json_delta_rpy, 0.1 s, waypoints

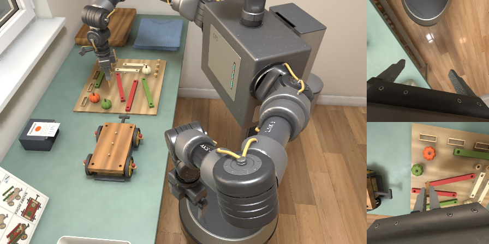R 479 -422 925, 0 -1 -100, -6 -100 1, 9. L 365 298 940, 0 0 -100, -41 91 0, 110. Base. Camera 527 727 1761, -23 -65 -72, -94 34 0

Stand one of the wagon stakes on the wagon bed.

{"right": {"position": {"x": 9.0, "y": 67.3, "z": 3.6}, "rotation": {"roll": 0.7, "pitch": 0.3, "yaw": -3.0}, "grip": 0.00}, "left": {"position": {"x": -0.2, "y": 0.1, "z": 0.1}}}
